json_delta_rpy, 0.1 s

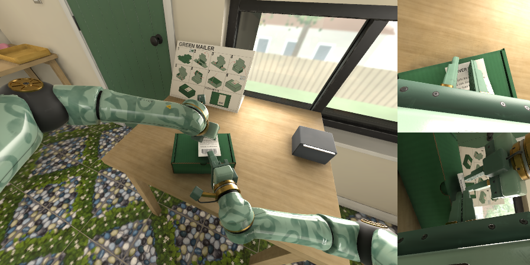R 485 -41 86, 96 24 -13, 13 4 99, 0. L 587 -30 88, 52 -24 -82, -41 -91 0, 20. Base. Head 0 46. Camera 184 0 506, 70 0 -72, 0 -100 0

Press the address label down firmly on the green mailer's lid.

{"right": {"position": {"x": -1.0, "y": -1.1, "z": 2.0}, "rotation": {"roll": -0.4, "pitch": 0.5, "yaw": 0.4}, "grip": 0.11}}
